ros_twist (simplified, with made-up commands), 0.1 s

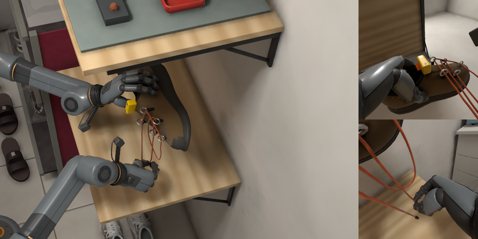R 645 -157 88, 48 63 -61, 61 -74 -29, 0, tips 15 38 123, 24 53 124, 6 44 64, -13 42 58. L 674 -61 276, 87 -46 -17, -17 4 -98, 58, tips 17 -9 124, 27 -81 125, 6 -85 125, -16 -88 121. Camera 323 -1005 1558, 25 53 -81, 93 -36 5

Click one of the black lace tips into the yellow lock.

right_twist: {linear: {x: 0.000, y: 0.000, z: 0.000}, angular: {x: 0.00, y: 0.00, z: 0.00}}
right_gripper: {position: 0.000}
right_thumb: {thumb_x: 0.000, thumb_y: 0.000, thumb_z: 0.000}
right_index: {index_x: 0.000, index_y: 0.000, index_z: 0.000}
right_middle: {middle_x: 0.000, middle_y: 0.000, middle_z: 0.000}
right_ring: {ring_x: 0.000, ring_y: 0.000, ring_z: 0.000}
left_twist: {linear: {x: 0.000, y: 0.000, z: 0.000}, angular: {x: 0.00, y: 0.00, z: 0.00}}
left_gripper: {position: 0.043}
left_thumb: {thumb_x: 0.000, thumb_y: 0.000, thumb_z: 0.000}
left_index: {index_x: 0.000, index_y: 0.000, index_z: 0.000}
left_middle: {middle_x: 0.000, middle_y: 0.000, middle_z: 0.000}
left_ring: {ring_x: 0.000, ring_y: 0.000, ring_z: 0.000}
